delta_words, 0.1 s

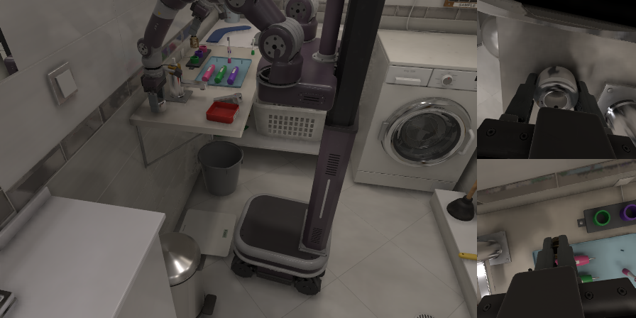R -188 436 1428, -47 88 10, 21 0 98, 9. L -298 610 1110, -1 100 0, 19 1 98, 54. Base. Camera 1491, 0 62 79, 100 -1 0

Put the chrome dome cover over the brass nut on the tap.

R right 0 close 9 L right 1 up 33 away 2 tipaway 0 close 10 B500500500
